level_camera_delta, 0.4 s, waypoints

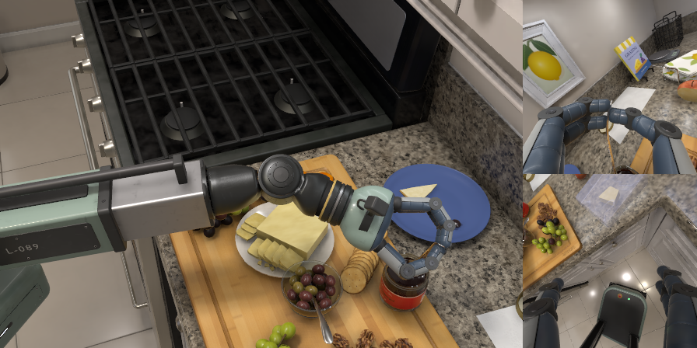R -148 688 171, 39 90 18, -14 26 -96, 126, tips 0 -75 146, 12 74 147, -12 74 147. L 254 662 516, 92 19 -35, -40 51 -76, 0, tips 0 6 128, 12 -7 130, -12 -9 129. Camera 1788, 0 71 71, 100 -1 0

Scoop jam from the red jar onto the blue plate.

R500500500 L496551492501502500500t500492495i500511493m500508494
